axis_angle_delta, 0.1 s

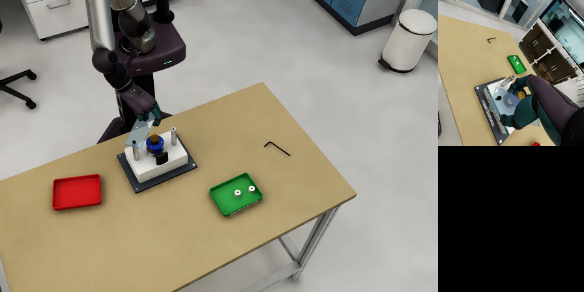R 439 -94 164, 0 0 -100, 79 62 0, 52, tips 15 12 124, 24 78 125, 6 81 125, -10 42 56, -22 42 51. Base. Camera 1347 -325 1255, -52 29 -80, 43 90 5

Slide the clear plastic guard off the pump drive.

position: -1.9 -3.0 -0.2; rotation: 0.00 0.00 1.00 19.0; gripper: 3.7; thumb: 0.1 1.5 -0.2; index: -0.1 -0.9 -0.1; middle: 0.0 -0.7 -0.2; ring: 0.0 0.0 0.0; little: 0.1 0.0 0.0
base: 0.0 0.0 0.0
